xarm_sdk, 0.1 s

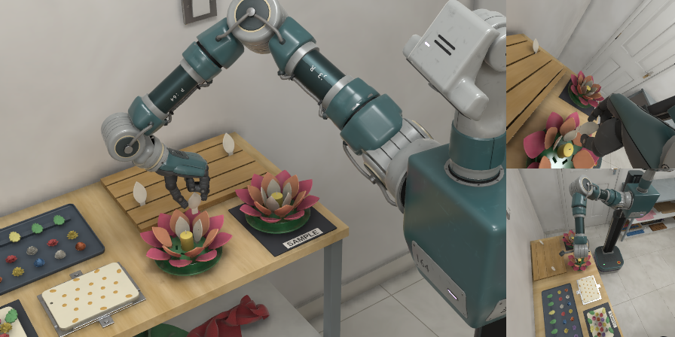R 324 -493 130, -8 6 -99, -100 -5 8, 14, tips 15 27 124, 15 68 126, 6 45 64, -10 42 57, -22 41 52. Base. Camera 659 681 1035, -30 -76 -57, -91 40 -5
arm.set_servo_cartesian([324.1, -492.7, 129.6, 175.3, 3.8, -87.7])
arm.set_gripper_position(127)
arm.move_thumb(15.0, 27.0, 124.2)
arm.move_index(14.8, 68.1, 125.5)
arm.move_middle(6.4, 44.6, 64.4)
arm.move_ring(-9.7, 42.0, 57.3)
arm.move_little(-21.9, 41.4, 52.4)
base.move(0.0, 0.0, 0.0)

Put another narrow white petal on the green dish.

arm.set_servo_cartesian([330.8, -470.1, 129.9, 175.2, 3.3, -67.7])
arm.set_gripper_position(0)
arm.move_thumb(16.0, 33.7, 122.6)
arm.move_index(16.2, 62.5, 124.3)
arm.move_middle(6.4, 44.7, 64.5)
arm.move_ring(-9.7, 42.2, 57.1)
arm.move_little(-21.3, 40.5, 53.1)
